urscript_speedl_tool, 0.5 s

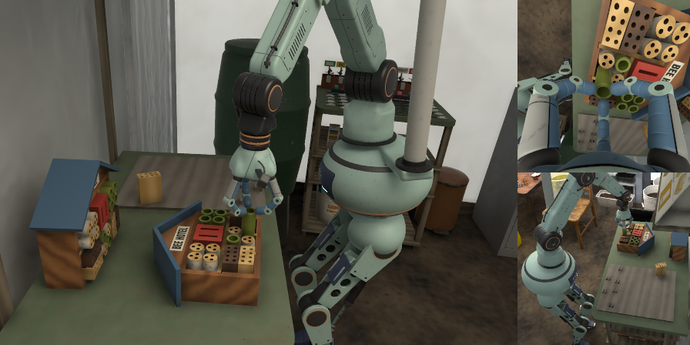R 10 442 743, -1 100 -2, -96 0 29, 23, tips 0 -20 132, 16 10 132, -16 9 132. Base. Camera 581, 3 43 90, 100 -7 0

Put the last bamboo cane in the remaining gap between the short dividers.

speedl(in_tool([-0.004, -0.003, 0.079, 0.00, 0.00, 0.00]), a=5)
rq_move(241)
set_thumb([0.000, 0.000, 0.000])
set_index([0.000, 0.000, 0.000])
set_middle([0.000, 0.000, 0.000])
set_base([0.000, 0.000, 0.000])
